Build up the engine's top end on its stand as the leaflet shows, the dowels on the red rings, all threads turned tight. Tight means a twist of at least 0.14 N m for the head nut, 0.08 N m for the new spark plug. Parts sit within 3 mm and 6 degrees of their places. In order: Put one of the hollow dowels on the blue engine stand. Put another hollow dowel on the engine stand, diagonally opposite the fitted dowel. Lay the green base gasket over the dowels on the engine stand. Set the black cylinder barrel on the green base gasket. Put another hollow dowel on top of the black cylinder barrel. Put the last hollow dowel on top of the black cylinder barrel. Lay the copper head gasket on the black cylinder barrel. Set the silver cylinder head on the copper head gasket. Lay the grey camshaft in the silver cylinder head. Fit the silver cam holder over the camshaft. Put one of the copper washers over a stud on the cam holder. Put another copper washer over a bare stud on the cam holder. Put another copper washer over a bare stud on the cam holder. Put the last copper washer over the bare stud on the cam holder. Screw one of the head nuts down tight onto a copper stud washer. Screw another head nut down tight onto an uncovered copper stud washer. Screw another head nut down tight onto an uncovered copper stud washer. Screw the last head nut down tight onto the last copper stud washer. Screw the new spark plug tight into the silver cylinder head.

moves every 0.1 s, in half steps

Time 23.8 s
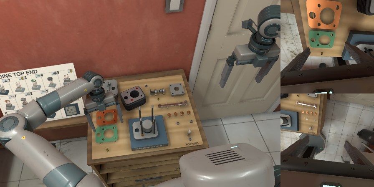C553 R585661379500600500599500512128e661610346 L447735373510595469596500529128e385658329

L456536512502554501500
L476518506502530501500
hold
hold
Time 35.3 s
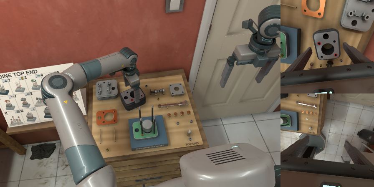C553 R585661378500600500599500512128e661610346 L476732420500600500454500589114e420642359

L500544500
L501552498502502501500
L501548498
L501536498
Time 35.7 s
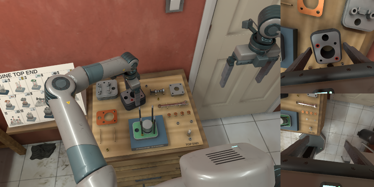C553 R585661379500600500599500512128e661610346 L477739420500600500455500589114e421646360

hold
hold
L498502499
L498500499500500500460
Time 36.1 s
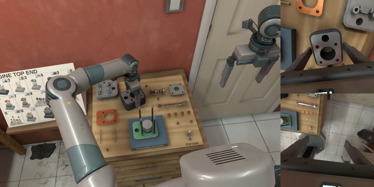C553 R585661378500600500599500512128e661610346 L477741420500600500455499589114e421648361

L498498499500500500460
L498498499500500500460
L498498499500500500490
L500494497500500500490e506494502
L501474496500500500490
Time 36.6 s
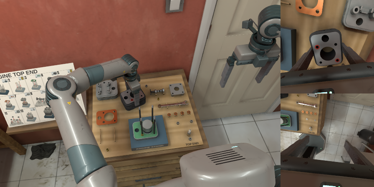C553 R585661379500600500599500512128e661610346 L477742420500600500455500589096e421648361

L502448491
L508408475500504500500
L513372459501508498500
L516344443501510498500
